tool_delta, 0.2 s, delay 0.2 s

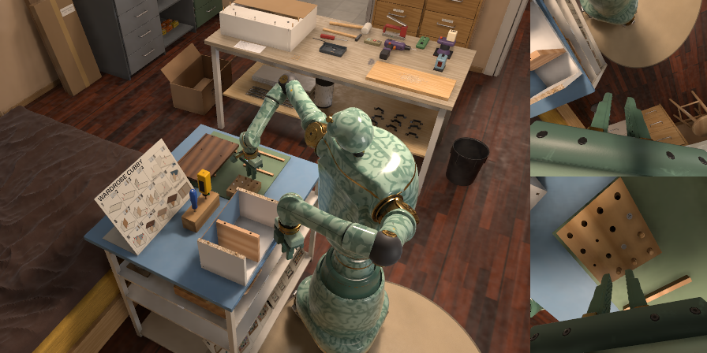R -64 1481 1565, 1 100 -2, -66 2 75, 22. L 70 1208 917, -2 100 -2, 42 -1 -91, 22. Base. Camera 1562, 0 69 72, 100 0 0

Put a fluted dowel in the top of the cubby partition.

R502500523500500500500 L500500500 B500500500
